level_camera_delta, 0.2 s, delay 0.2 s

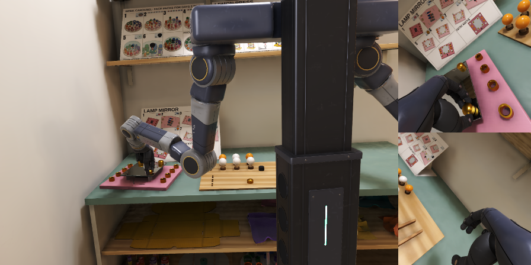R 531 206 1262, -5 99 13, -33 -14 93, 50, tips 15 14 124, 24 79 126, 6 79 125, -10 41 66, -22 39 60. L -233 401 1227, 0 100 2, -7 2 -100, 15, tips 14 -31 124, 24 -61 125, 6 -60 125, -10 -43 56, -22 -41 51. Base. Camera 460, -1 20 98, 100 6 0

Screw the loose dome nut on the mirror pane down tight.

R499500501500500500499t500500500i501500500r500500500l500500500 L501501501500556500504t500503500i500497500m499497500r500500500l501501500 B500500500
